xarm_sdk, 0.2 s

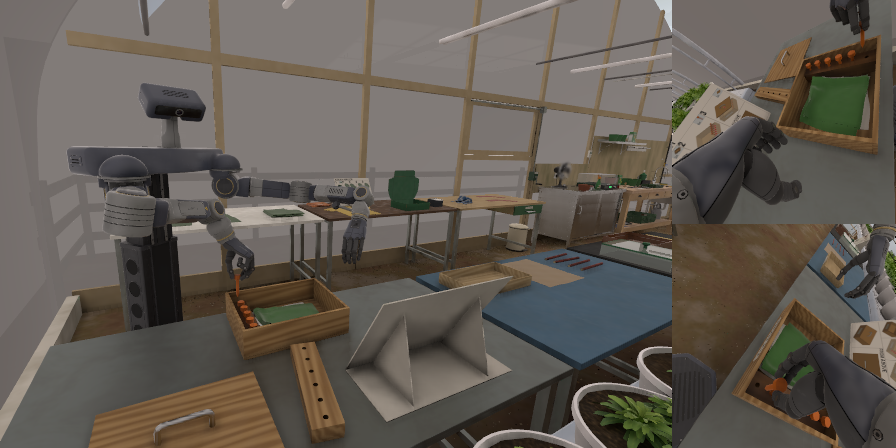R 315 -22 162, -11 -13 -99, 65 74 -17, 14, tips 15 30 124, 24 60 125, 6 59 125, -10 42 56, -22 42 51. L 614 230 199, -1 0 -100, -9 100 0, 58, tips 15 -10 124, 21 -83 125, 4 -84 125, -13 -84 122, -28 -85 109. Base. Camera 1006 -855 589, -37 90 -23, 92 39 3
right.set_servo_cartesian([315.1, -22.4, 162.1, -170.3, 0.4, 138.9])
right.set_gripper_position(127)
right.move_thumb(14.9, 30.4, 123.8)
right.move_index(23.7, 60.0, 125.3)
right.move_middle(6.1, 59.4, 124.9)
right.move_ring(-10.5, 42.4, 55.8)
right.move_little(-22.0, 41.6, 51.3)
left.set_servo_cartesian([613.9, 230.4, 199.3, -180.0, -0.4, -174.7])
left.set_gripper_position(515)
left.move_thumb(15.4, -10.0, 123.9)
left.move_index(20.9, -82.8, 125.1)
left.move_middle(4.1, -83.6, 125.0)
left.move_ring(-12.7, -83.6, 121.7)
left.move_little(-27.7, -85.4, 109.2)
base.move(0.0, 0.0, 0.0)

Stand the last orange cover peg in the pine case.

right.set_servo_cartesian([311.9, -19.3, 139.7, -170.1, 0.2, 138.9])
right.set_gripper_position(0)
right.move_thumb(16.0, 43.5, 119.9)
right.move_index(22.1, 51.4, 122.5)
right.move_middle(5.9, 52.9, 122.2)
right.move_ring(-10.7, 42.7, 55.5)
right.move_little(-21.2, 40.8, 52.1)
left.set_servo_cartesian([614.0, 230.3, 198.9, -180.0, -0.5, -174.7])
left.set_gripper_position(521)
left.move_thumb(15.4, -9.8, 123.9)
left.move_index(20.9, -82.9, 125.1)
left.move_middle(4.2, -83.7, 125.0)
left.move_ring(-12.9, -83.1, 122.2)
left.move_little(-28.1, -85.1, 109.1)
